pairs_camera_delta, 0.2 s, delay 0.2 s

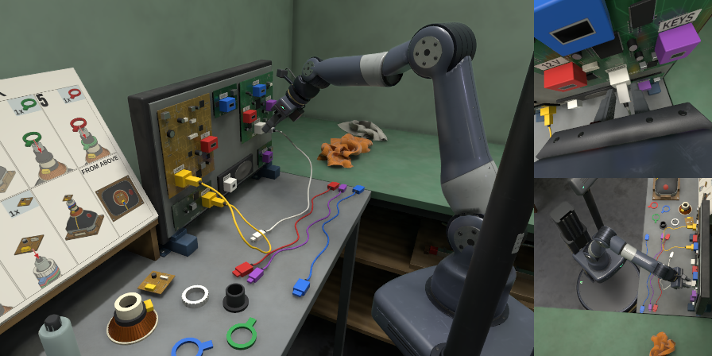R 7 -155 1107, -58 55 60, 45 -39 80, 29. Camera 552, 0 -90 -44

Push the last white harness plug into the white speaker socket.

position x=+15 y=-17 z=-19
